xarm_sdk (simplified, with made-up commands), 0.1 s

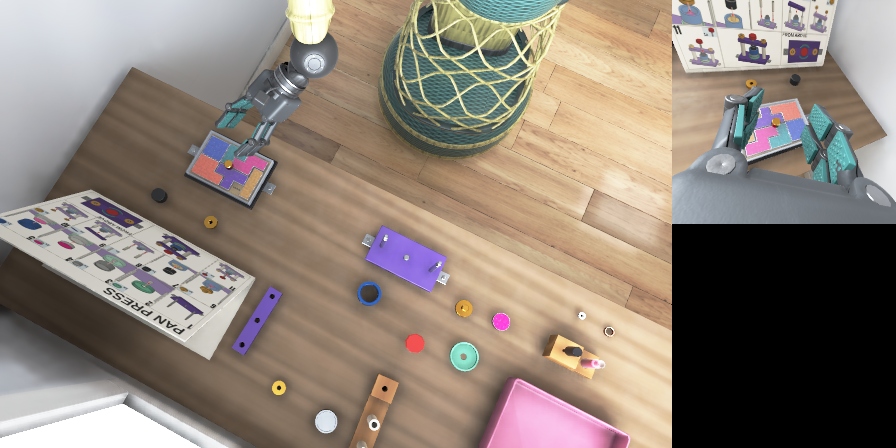R 719 -462 943, 61 -53 -59, -66 -75 1, 60. Camera 1055 -162 1933, -21 -6 -98, -28 96 0
arm.set_servo_cartesian([718.6, -461.9, 943.0, 179.4, -53.8, -40.5])
arm.set_gripper_position(455)

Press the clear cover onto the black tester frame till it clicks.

arm.set_servo_cartesian([702.7, -448.1, 966.9, 179.1, -53.7, -40.5])
